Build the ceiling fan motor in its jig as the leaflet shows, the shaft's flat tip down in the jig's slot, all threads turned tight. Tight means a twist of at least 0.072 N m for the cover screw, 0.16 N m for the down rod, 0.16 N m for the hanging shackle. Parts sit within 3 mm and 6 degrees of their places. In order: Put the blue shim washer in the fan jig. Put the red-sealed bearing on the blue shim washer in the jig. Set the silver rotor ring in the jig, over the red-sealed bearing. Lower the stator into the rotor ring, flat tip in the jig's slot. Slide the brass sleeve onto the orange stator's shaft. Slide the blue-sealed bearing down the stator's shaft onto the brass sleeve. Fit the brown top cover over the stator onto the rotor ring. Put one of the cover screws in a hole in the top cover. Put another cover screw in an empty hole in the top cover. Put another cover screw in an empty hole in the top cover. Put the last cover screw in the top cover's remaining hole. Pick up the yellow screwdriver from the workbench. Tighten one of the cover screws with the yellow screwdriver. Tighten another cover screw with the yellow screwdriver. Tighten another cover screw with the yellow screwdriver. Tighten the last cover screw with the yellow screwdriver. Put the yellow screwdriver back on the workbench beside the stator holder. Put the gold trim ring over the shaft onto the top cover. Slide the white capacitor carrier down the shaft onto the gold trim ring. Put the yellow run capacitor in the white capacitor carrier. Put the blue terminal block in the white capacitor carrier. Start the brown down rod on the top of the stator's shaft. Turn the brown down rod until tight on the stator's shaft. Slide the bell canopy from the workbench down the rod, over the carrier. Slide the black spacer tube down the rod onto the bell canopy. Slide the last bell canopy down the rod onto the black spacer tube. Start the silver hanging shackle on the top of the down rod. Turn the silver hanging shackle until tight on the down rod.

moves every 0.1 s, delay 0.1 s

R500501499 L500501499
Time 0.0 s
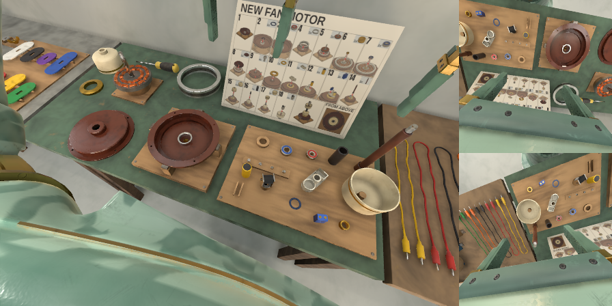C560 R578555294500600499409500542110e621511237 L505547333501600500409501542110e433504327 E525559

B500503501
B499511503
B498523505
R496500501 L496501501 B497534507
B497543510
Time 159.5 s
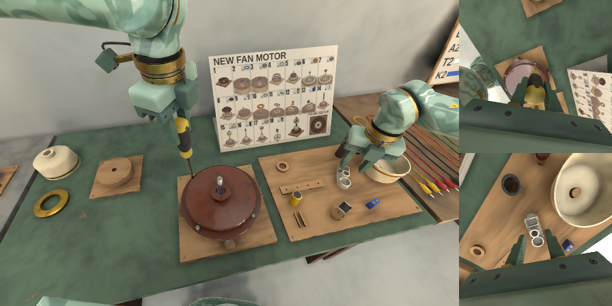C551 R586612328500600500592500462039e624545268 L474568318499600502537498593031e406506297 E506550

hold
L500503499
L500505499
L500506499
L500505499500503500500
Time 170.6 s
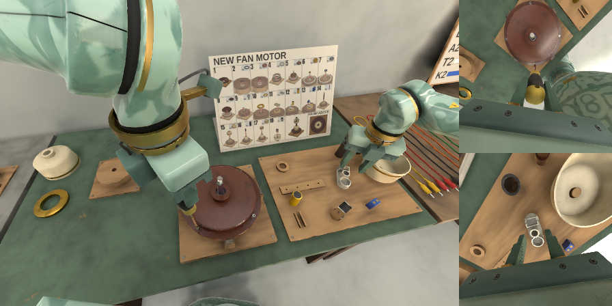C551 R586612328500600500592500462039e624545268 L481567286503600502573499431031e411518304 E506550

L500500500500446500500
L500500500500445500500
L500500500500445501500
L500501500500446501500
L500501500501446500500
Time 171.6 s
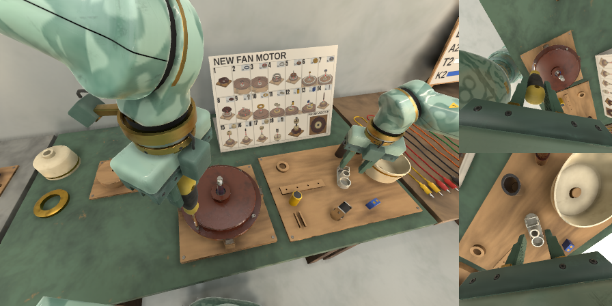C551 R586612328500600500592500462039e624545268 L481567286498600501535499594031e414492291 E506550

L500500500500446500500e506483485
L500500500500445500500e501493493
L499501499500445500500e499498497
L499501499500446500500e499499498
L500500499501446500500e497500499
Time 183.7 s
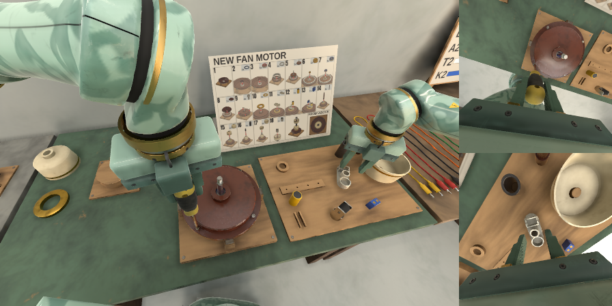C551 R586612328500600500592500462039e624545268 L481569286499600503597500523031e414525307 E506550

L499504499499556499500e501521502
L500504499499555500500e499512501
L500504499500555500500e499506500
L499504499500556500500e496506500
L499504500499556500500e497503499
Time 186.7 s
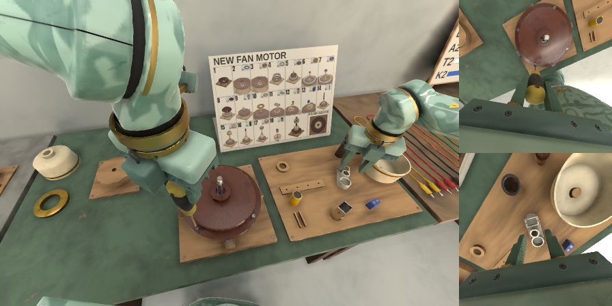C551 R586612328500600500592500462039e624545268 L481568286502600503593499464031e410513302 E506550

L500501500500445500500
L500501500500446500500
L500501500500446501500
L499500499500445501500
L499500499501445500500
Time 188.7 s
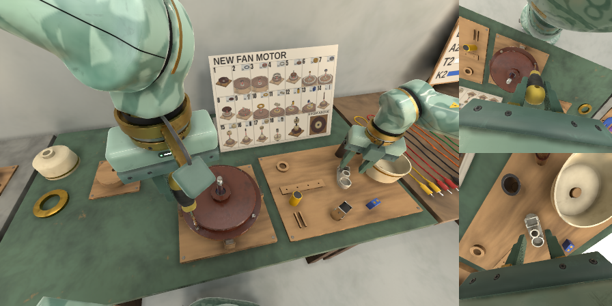C551 R586612328500600500592500462039e624545267 L481567286501600497410500457031e414485285 E506550

L500500499500467500500
L500501500
hold
hold
L500503499
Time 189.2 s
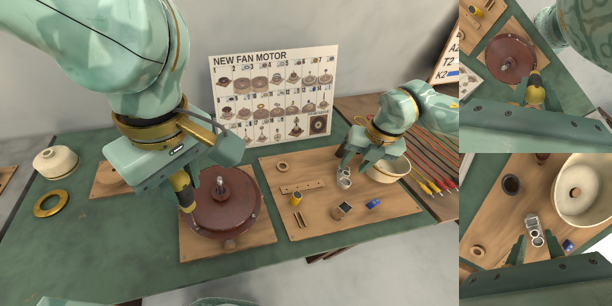C551 R586612328500600500592500462039e624545267 L481567286503600497433500426031e416480280 E506550

L500505499
L500506499
L500505499500503500500
L499504499500521500500
L499504500500542500500
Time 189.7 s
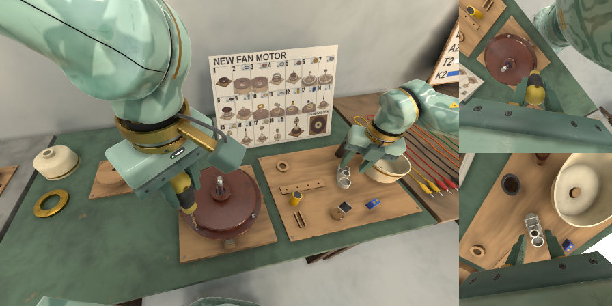C551 R586612328500600500592500462039e623545268 L481569286502600498425500434031e416482282 E506550

L499504500499553500500
L499504500499555500500
L499504500500556500500
L499504500500556500500
L500504500499556500500
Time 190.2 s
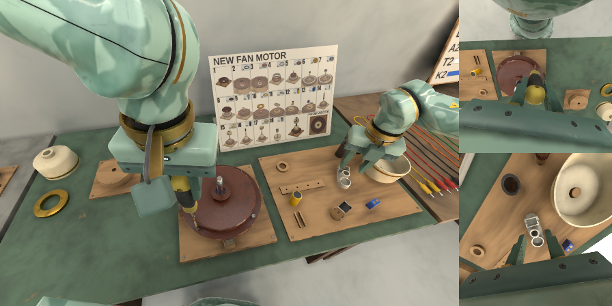C551 R586612328500600500592500462039e624545268 L481569286499600497401500515031e413491290 E506550

L500504500499556500500
L500504500500556500500
L499504499500556500500
L499504500500556500500
L499504500499556500500
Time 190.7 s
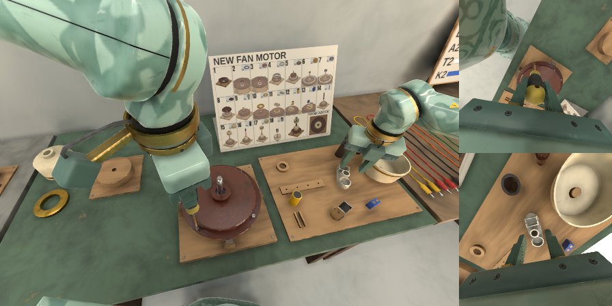C551 R586612328500600500592500462039e624545268 L481569286497600499458499591031e413502298 E506550

L500504500499555500500e501529514
L500504499500555500500e501528513
L500504499500556500500
L500504499500556499500
L500504500499556499500
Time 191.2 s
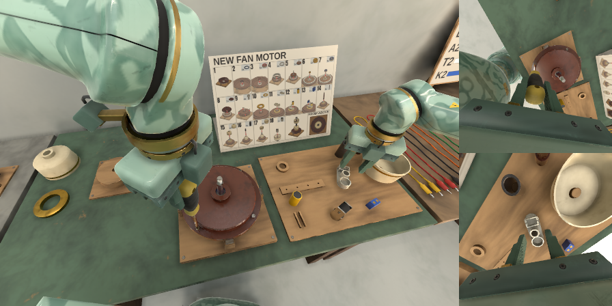C551 R586612328500600500592500462039e624545268 L481569286497600503552499585031e414515304 E506550

L500504500499556500500e502531509
L500504499500556500500
L500504499500556499500
L499504499499556499500
L499504499499555499500e500524503
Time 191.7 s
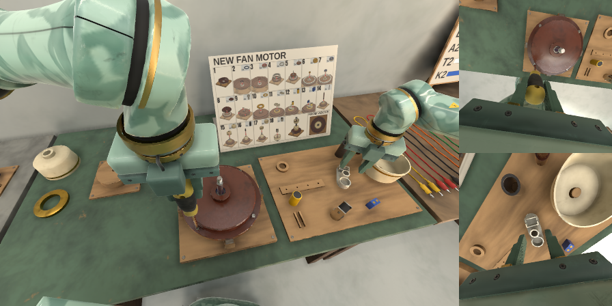C551 R586612328500600500592500462039e624545268 L481569286500600504600500503031e415528308 E506550

L500504499499555499500e499514501
L500504499499556500500e497507500
L499504499500556500500e497505499
L499504499500556500500e496506500
L499504500499556500500e498506500
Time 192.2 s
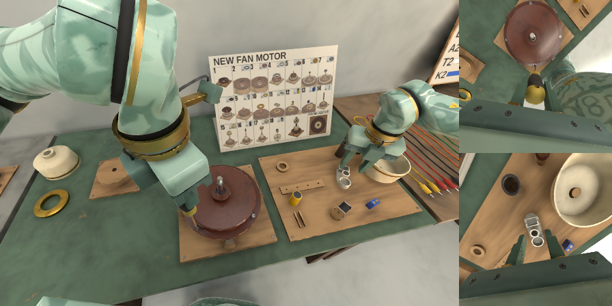C551 R586612328500600500592500462039e624545268 L481569286503600502558500418031e415535309 E506550

L499504500499556500500e498505500
L499504500500555500500e498504500
L499504499500555500500e499501500
L499504500500556500500e501506501
L499504500500552500500
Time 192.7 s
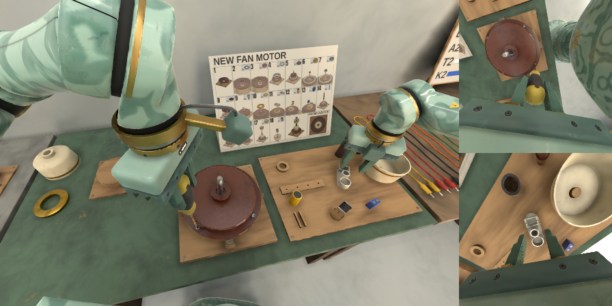C551 R586612328500600500592500462039e624545268 L481569286503600499464500407031e414536309 E506550

L499504500500534500500
L499504500500514500500
hold
hold
L500500500
L500496500500497500500
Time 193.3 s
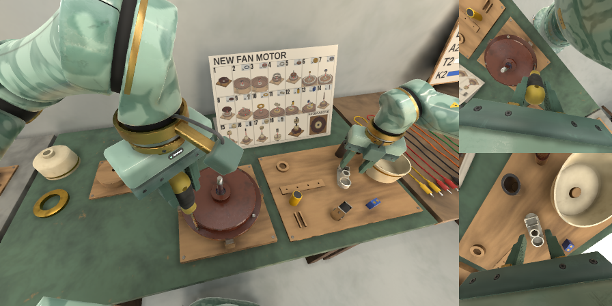C551 R586612328500600500592500462039e624545268 L481569286502600497430500428031e415540309 E506550

L500496499501478500500
L500498499501458501500
L500500499500447500500
L500500499500445500500
L500501499500445500500
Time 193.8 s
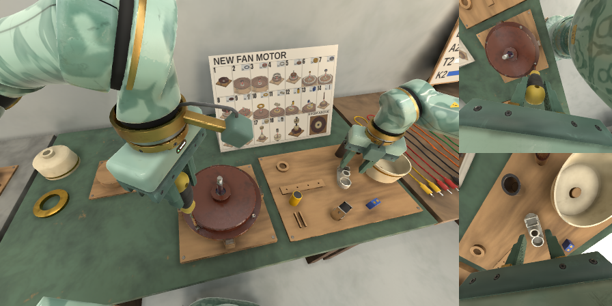C551 R586612328500600500592500462039e624545268 L481568286503600499473500404031e413531308 E506550

L500501500501446500500e494474493
L500500500501445500500
L500500500500445500500
L500501500500445500500
L500501500501445500500
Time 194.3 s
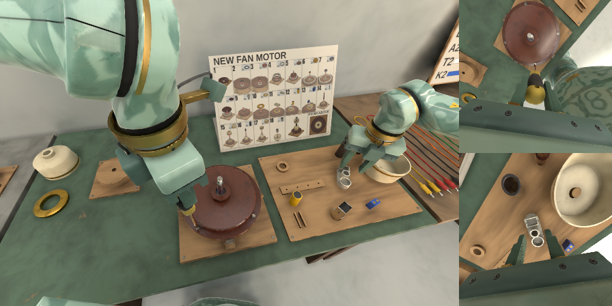C551 R586612328500600500592500462039e624545268 L481568286503600502566500425031e410518304 E506550

L500500500501445500500
L500500499500445500500
L500500500500445500500
L500501500500445501500
L500501500500445501500
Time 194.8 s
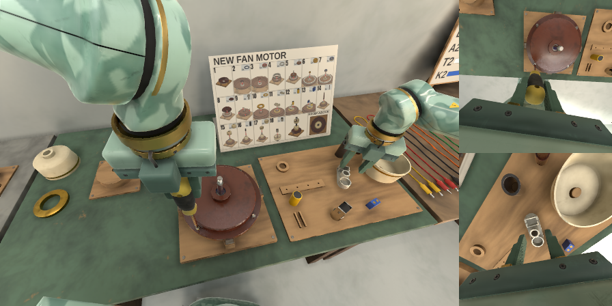C551 R586612328500600500592500462039e624545268 L481568286500600503599499515031e411504298 E506550

L500501499501449500500
L499500499501467500500
hold
hold
L500501500
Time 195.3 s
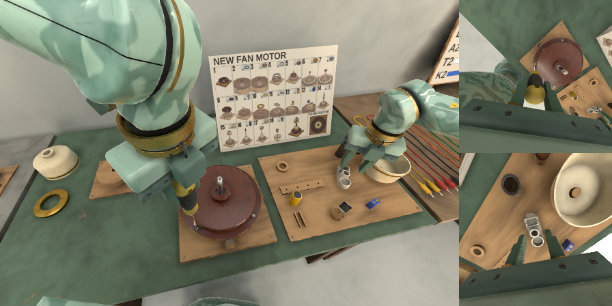C551 R586612328500600500592500462039e624545268 L481568286498600503567499574031e413494293 E506550

hold
L501503500
L501505499
L500506499
L500505500500503500500
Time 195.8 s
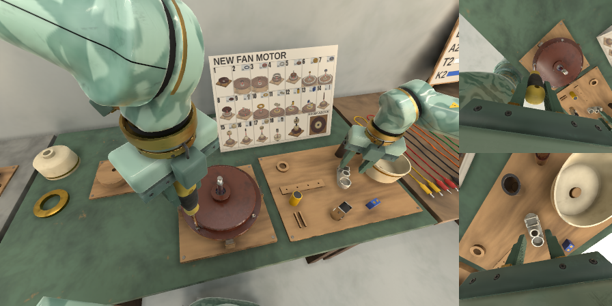C551 R586612328500600500592500462039e624545268 L481569286498600503567499574031e414495294 E506550

L500504500500520500500
L500504499500538500500
L499504500500548499500
L499504500499551499500
L499505499500552500500
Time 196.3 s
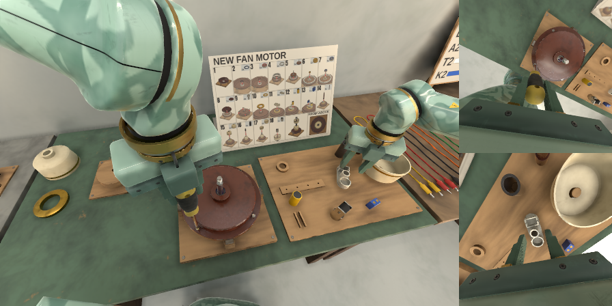C551 R586612328500600500592500462039e623545268 L481569286499600503592500539031e412501297 E506550

L500505499500549500500
L500505499500532500500
L499504500500514500500
hold
hold
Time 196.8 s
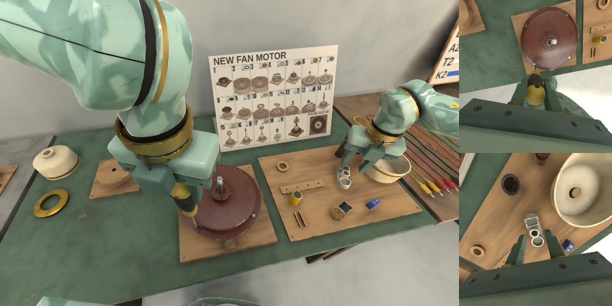C551 R586612328500600500592500462039e624545268 L481569286501600504597500477031e411510301 E506550

L500504500500499500500
L500502500500495500500
L500493500500487500500
L500483500500478500500
L499476499501465500500
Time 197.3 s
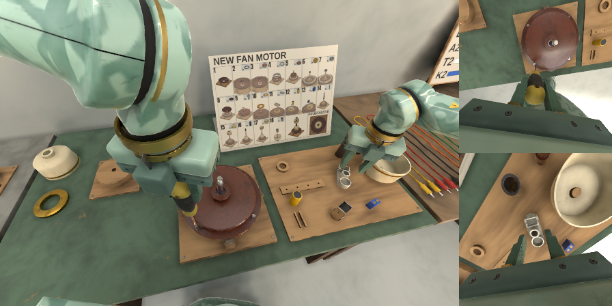C551 R586612328500600500592500462039e624545267 L481567286501600503599499490031e411505299 E506550

L499475499501454500500
L500476500500448500500
L501477500500447501500
L507480501500447501500
L514484503501447500500e516474482
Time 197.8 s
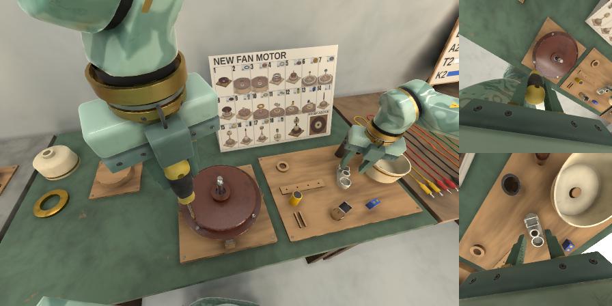C551 R586612328500600500592500462039e624545267 L481555286498600503579500561031e411491289 E506550

L519491505501448500500e521486495
L522497506501448500500e523494503
L524501506501447500500e524498507
L524501506501447500500e524500507
L524501506501447499500e522500506
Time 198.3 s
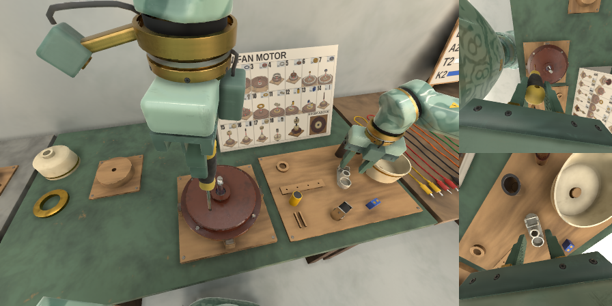C551 R586612328500600500592500462039e624545267 L491550289496600501496499600031e423483286 E506550

L524501505501447499500e521501505
L524502505501447499500e522502505
L524503506500448500500e521503505
L523506506500447500500e520504506
L522510505501447500500e518505506
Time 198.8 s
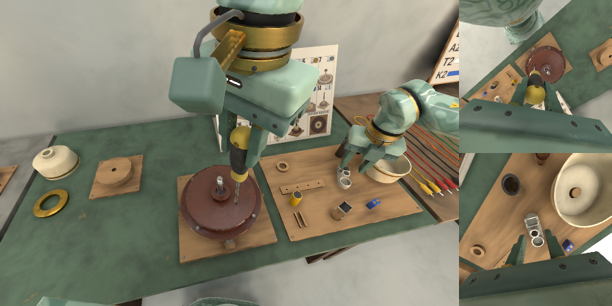C551 R586612328500600500592500462039e624545267 L504551292497600498416499555031e435484289 E506550

L518515504502447499500e515507507
L513520502501447499500e511507506
L507523501501447499500e508502501
L503524501500451500500
L501515500500468500500
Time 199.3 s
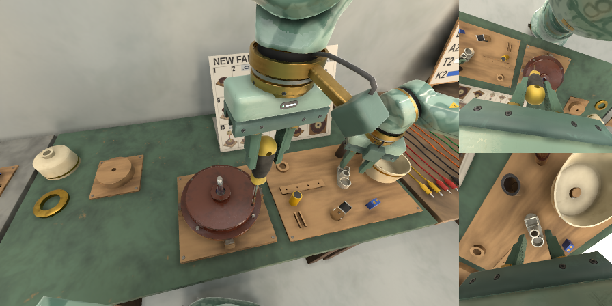C551 R586612328500600500592500462039e624545267 L512559294501600497407499463031e442487292 E506550

hold
hold
hold
L501508496501500500500
L503515493
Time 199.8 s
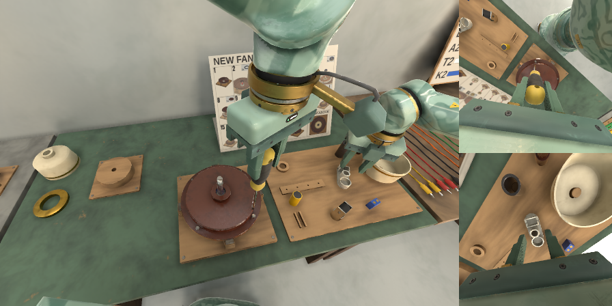C551 R586612328500600500592500462039e624545267 L513563294502600497421500439031e444485291 E506550

L502516494
L500513498
L499508500
hold
hold
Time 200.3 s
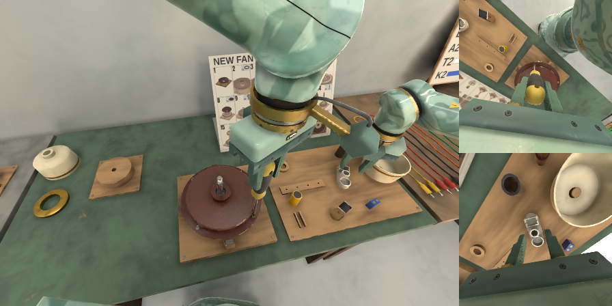C551 R586612328500600500592500462039e624545268 L514568293502600497421500439031e446487292 E506550

hold
L499505500500522501500
L499505499500544500500
L499503500500555500500
L499503500499555500500
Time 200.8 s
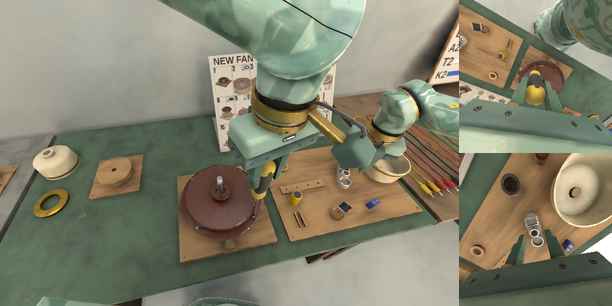C551 R586612328500600500592500462039e624545268 L513568293500600498407500464031e445490295 E506550

L499503500499555500500
L499503500500556500500
L499503500499556500500
L500503501499556500500
L500503501499555500500
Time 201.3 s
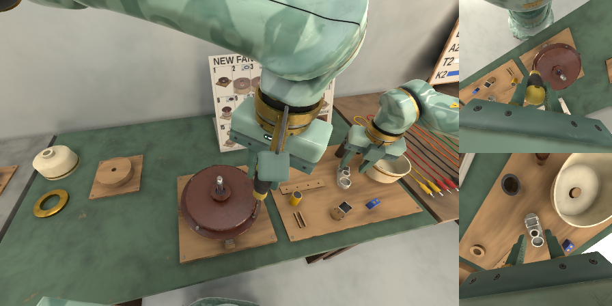C551 R586612328500600500592500462039e624545268 L513568293498600499419499558031e444503304 E506550

L500503500500555499500e501529512
L500503500500556499500
L500503501499556499500
L500502501499556499500e502529508
L500502500500555499500
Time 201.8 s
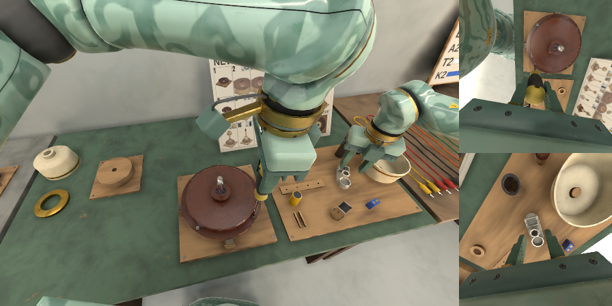C551 R586612328500600500592500462039e624545268 L513568293497600501504499600031e445517309 E506550

L501502500500555499500e504530506
L501502500500555499500
L501502500499555499500
L501502500499555499500
L501502499500555499500e501514501
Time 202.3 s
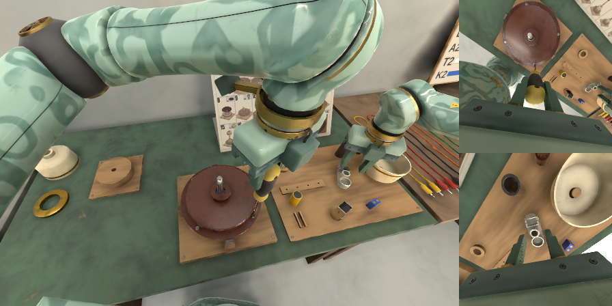C551 R586612328500600500592500462039e624545267 L513568293498600503586500552031e447530312 E506550

L501502499500555499500e497506501
L501502499499555499500e496504501
L501502500499555499500e497507501
L501502499499555499500e497508501
L501502499500554499500e497505501
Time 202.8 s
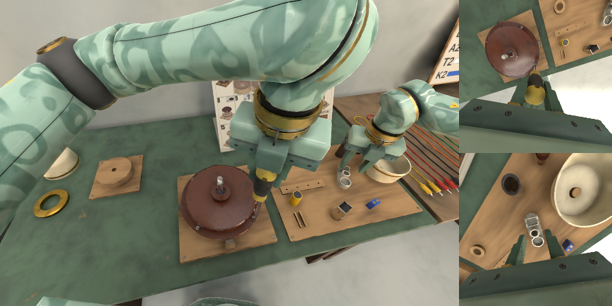C551 R586612328500600500592500462039e624545267 L514568293501600502590500457031e447535312 E506550

L500502499500554499500e499503500
L500502499499555499500e498503500
L500502499499555499500e498502500
L500502499499555499500e499501500
L500502499499555499500e500500500
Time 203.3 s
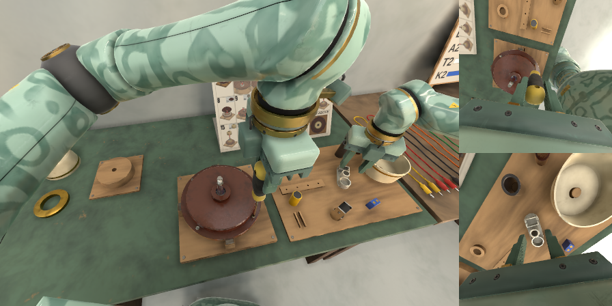C551 R586612328500600500592500462039e624545268 L514569293502600500514500401031e447537312 E506550

L500502499499554499500
L500502499500554499500
L500502499500551499500
L500502500499533499500
L500502500499513499500
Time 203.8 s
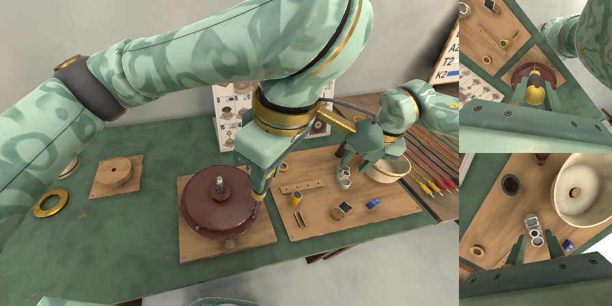C551 R586612328500600500592500462039e624545268 L513569293500600498426499433031e449541312 E506550

hold
L501502499500500499500
L500501499
L499498500
L498496500500496499500
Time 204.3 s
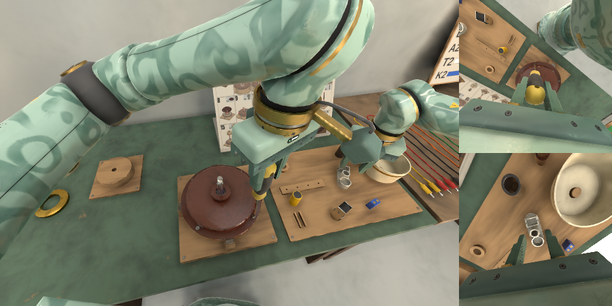C551 R586612328500600500592500462039e624545268 L513569293500600498419499442031e449542312 E506550

L499496500500478499500
L500499500500458500500
L500500500500447500500
L500500500501445500500
L500500500501445500500e493474498
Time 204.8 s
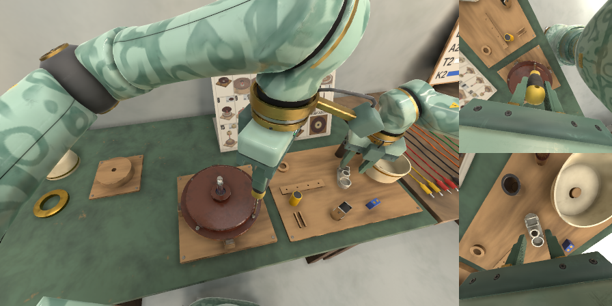C551 R586612328500600500592500462039e624545267 L513567293502600498457499410031e446535312 E506550

L500500500500445500500
L500501500500446500500
L500501500500446500500
L500500500501446500500
L499500500501445500500
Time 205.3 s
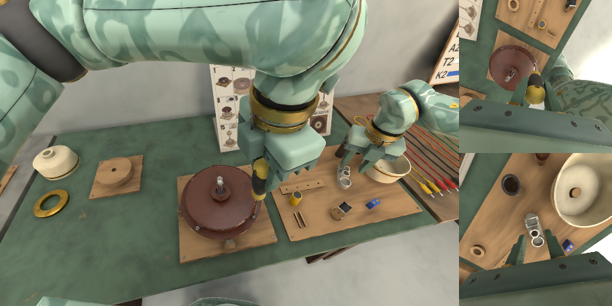C551 R586612328500600500592500462039e624545267 L513567293503600501551499414031e443521310 E506550

L499500500500445500500
L499500500500445500500
L499500500500446500500
L499501500500446501500
L499501500500445501500
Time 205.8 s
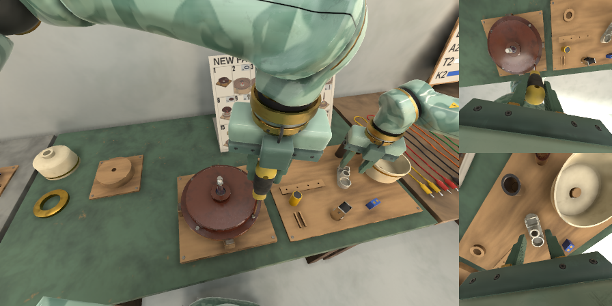C551 R586612328500600500592500462039e624545268 L513567293501600502600499496031e442506305 E506550

L499500500501445500500
L499500499501445500500
L499500499501446500500
L499500499500446500500
L499500500500445500500
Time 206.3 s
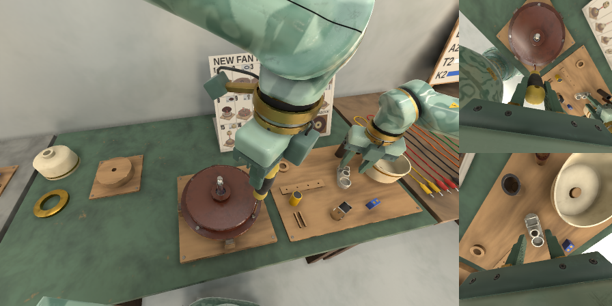C551 R586612328500600500592500462039e624545268 L513567294499600502559499581031e445492296 E506550

L499500500500445500500e506486486
L500500499501446500500e503494494
L500501499501446500500e501499499
L500501499500446500500e499503503
L500501498500445500500e497504504
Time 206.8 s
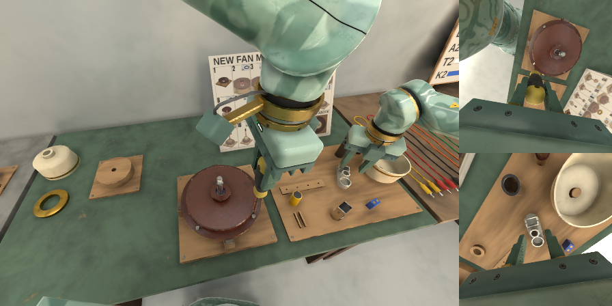C551 R586612328500600500592500462039e624545267 L513567293498600500465499594031e447486291 E506550

L500500499500445500500e497502502
L500500499500446500500e499500500
L500500499500446500500e498500500
L500501499501445500500e498499500
L500501499501445500500e499500500
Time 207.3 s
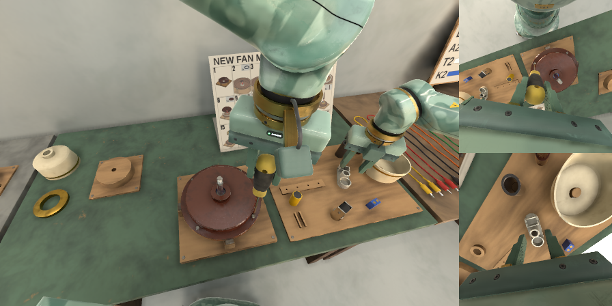C551 R586612328500600500592500462039e624545268 L513566293499600497403500523031e446487292 E506550

L500501499501445500500e500494494
L500501499500449500500
L500500499500467500500
hold
L500500500
